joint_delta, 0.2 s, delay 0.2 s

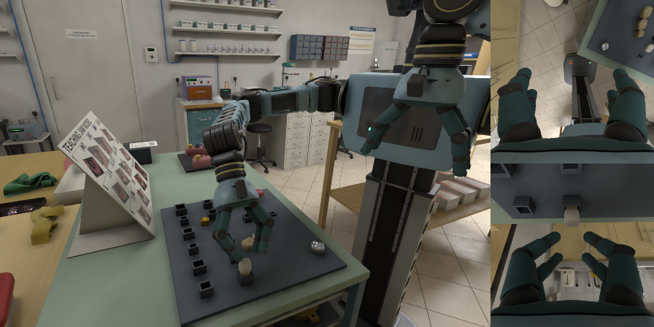R joints 83 36 -88 78 -76 55 57, 605 -70 95, 22 56 -80, -93 37 0, 32, tips 19 -24 131, 19 24 131, -19 23 131, -19 -23 131. L joints 98 34 -66 106 -74 115 -13, 398 106 280, 0 0 -100, 0 -100 0, 112, tips 19 66 131, 19 -66 131, -19 -66 131, -19 66 131. Torso joints 710. Base. Camera 868 197 418, -64 -67 -37, -72 69 0

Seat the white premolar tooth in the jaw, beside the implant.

R475495494489494478485501t500500500i500501500m500500500r500500500 B500500500
